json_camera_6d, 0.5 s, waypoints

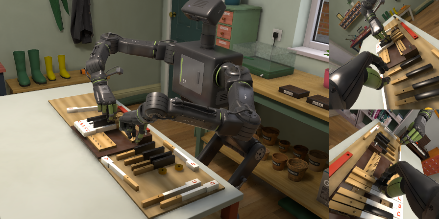R -227 34 1406, -3 93 36, 50 33 -80, 7, tips 15 35 124, 25 57 125, 7 58 125, -10 43 56, -22 42 51. L -104 95 1175, -15 83 53, 61 50 -61, 15, tips 15 -31 124, 24 -62 125, 7 -62 126, -10 -40 66, -21 -39 60. Base. Camera 675, 4 -92 -40
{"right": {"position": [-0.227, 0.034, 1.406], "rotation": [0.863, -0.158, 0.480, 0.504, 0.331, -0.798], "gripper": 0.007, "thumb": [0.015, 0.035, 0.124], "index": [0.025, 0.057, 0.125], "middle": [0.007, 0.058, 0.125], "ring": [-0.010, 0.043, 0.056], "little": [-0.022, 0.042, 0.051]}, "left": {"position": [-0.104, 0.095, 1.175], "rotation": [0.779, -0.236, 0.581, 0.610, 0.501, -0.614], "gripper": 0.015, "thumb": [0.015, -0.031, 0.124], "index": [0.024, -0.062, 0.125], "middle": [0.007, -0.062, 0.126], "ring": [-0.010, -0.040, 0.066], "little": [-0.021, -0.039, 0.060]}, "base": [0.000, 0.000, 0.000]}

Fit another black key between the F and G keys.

{"right": {"position": [-0.228, 0.045, 1.412], "rotation": [0.858, -0.162, 0.487, 0.513, 0.319, -0.797], "gripper": 0.000, "thumb": [0.018, 0.050, 0.119], "index": [0.023, 0.050, 0.123], "middle": [0.006, 0.052, 0.122], "ring": [-0.011, 0.042, 0.056], "little": [-0.021, 0.041, 0.051]}, "left": {"position": [-0.104, 0.094, 1.175], "rotation": [0.779, -0.236, 0.581, 0.610, 0.500, -0.615], "gripper": 0.016, "thumb": [0.015, -0.031, 0.125], "index": [0.024, -0.062, 0.126], "middle": [0.007, -0.062, 0.126], "ring": [-0.010, -0.040, 0.066], "little": [-0.021, -0.039, 0.060]}, "base": [-0.001, 0.001, 0.001]}
